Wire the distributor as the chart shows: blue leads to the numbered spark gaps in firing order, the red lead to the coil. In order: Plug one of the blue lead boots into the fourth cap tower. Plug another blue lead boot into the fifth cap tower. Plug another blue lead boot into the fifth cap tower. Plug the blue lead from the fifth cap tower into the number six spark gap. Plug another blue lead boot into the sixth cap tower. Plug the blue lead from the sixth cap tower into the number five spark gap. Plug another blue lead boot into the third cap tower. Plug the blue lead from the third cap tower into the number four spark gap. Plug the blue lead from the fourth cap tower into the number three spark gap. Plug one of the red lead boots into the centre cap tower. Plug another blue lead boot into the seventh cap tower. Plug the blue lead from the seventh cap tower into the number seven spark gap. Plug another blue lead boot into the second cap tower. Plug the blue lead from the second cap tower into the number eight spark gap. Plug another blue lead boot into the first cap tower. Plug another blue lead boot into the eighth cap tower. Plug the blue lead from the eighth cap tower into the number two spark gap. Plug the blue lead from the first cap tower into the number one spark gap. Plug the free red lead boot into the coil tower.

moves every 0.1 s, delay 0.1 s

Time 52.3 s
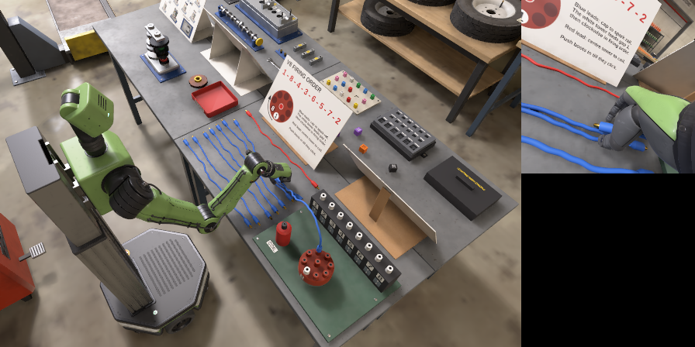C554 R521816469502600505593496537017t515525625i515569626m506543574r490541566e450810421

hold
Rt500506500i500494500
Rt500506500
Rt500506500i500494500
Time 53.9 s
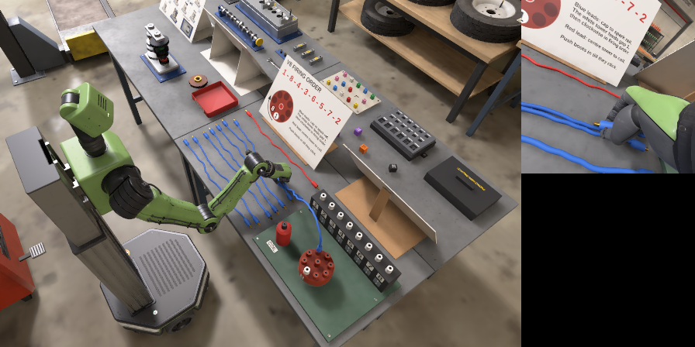C554 R521817469502600505593496537000t515536624i516557626m506544568r490541560e449810421

Rm500500497r500501497
hold
Rm500500497r500501498
R500501500
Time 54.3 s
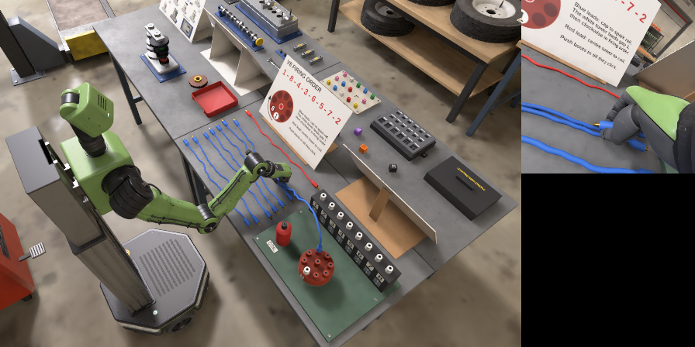C554 R521816469502600505593496537000t514536624i517557626m506544565r490542557e449810421

Rm500501498r500501499
hold
hold
Rt503519493i503480492m500500501r500500501
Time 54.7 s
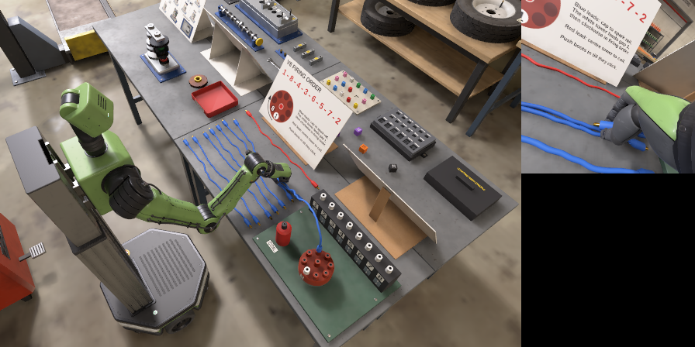C554 R521817469502600505593496537000t514536624i517557626m506545563r490543556e449810421

Rt502509497i501491496m500499505r500499504
Rt501497499i499503499m500499510r500500507
Rt500493500i498507499m500500508r500500507
Rt501493500i498508500r500499505
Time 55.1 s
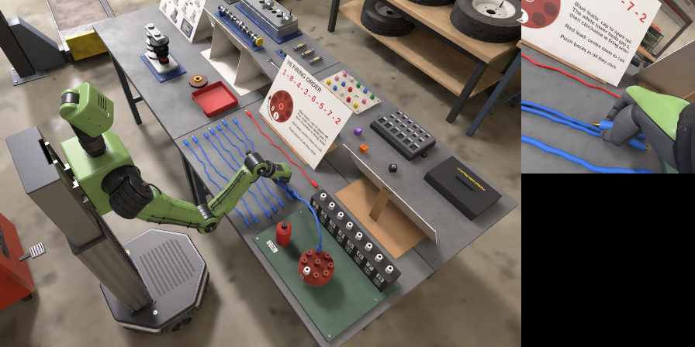C554 R521817469502600505593496537004t515533624i516561625m506544571r490542562e449810420

Rt501493501i498506500m500500502r500498504
Rt501494500i499502500m500500502
hold
R500499500i500499500m500500501
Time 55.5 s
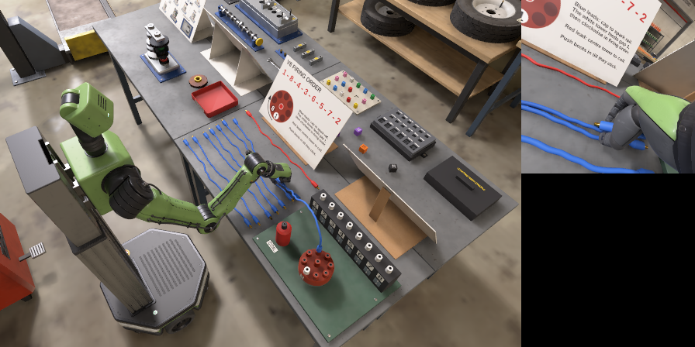C554 R521817469502600505593496537013t515527624i515566625m507544574r490540566e449810420

R500498500t500498501
R500497500t500502500i500497499
R499497500t501515497i502486496m500500498r500500498
R499497500t500504499i500497499m499500500r500500499
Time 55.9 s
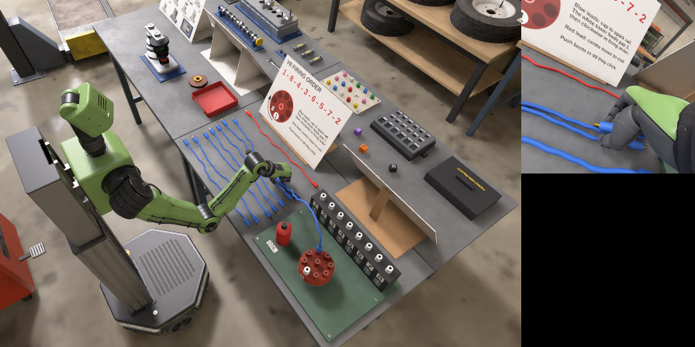C554 R521816469502600505593496537008t515530624i516561624m507544574r490540566e450810421

Rt501513497i502489497m500500498r500500498
Rt501513496i502488496m500500497r500500497
Rt502517494i503484494
Rt503528487i505473486m500500497r500500497
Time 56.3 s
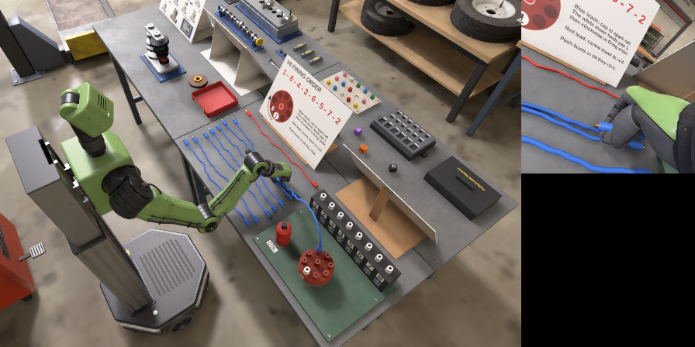C554 R521815469502600505593496537004t515533623i516559624m506544571r490540563e450810421

Rt505534483i507467482m500500497r500500497
Rt505535482i507465480m500500497
Rm500500497r500501497
Rt505535482m500500497r500501497
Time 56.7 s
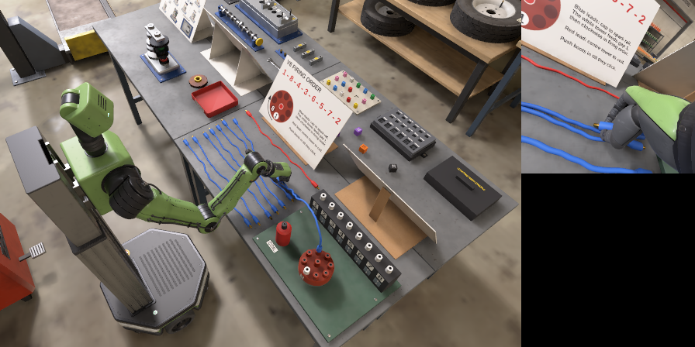C554 R521815469502600505593496537002t515534623i516559624m507544568r490540560e450810421

Rm500500497
R500498500
R500487500m500501498r500501499
R502474500500500499500
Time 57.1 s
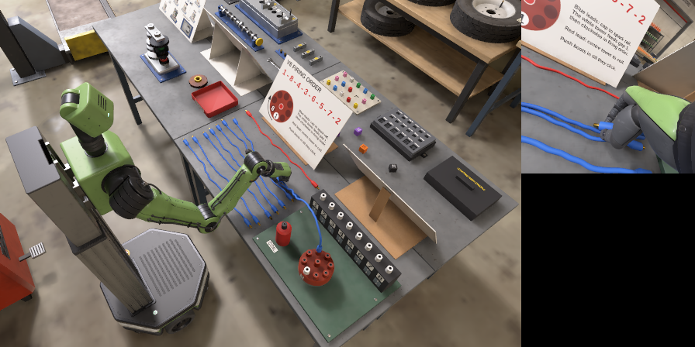C554 R521814469502600505593496537002t515534623i516559624m507544564r490542557e450809421

R510464495504503493500
R519461490507506488500
R532468487507510490500
R542480487506513497500
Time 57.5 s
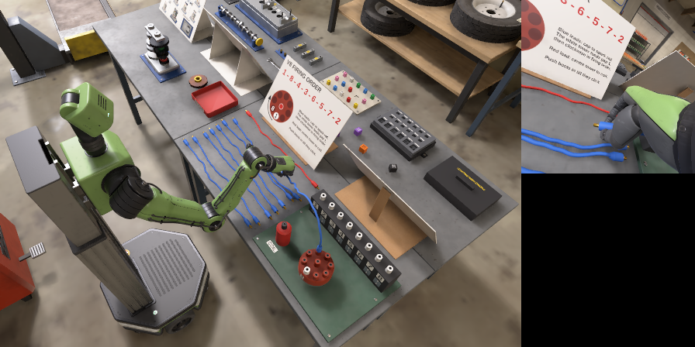C554 R529799466515598511594483528003t515534623i516559624m507545563r490542556e457805419

R547500487503515505500
R546517487502515509500
R538529488501512509500
R527535490501509506500
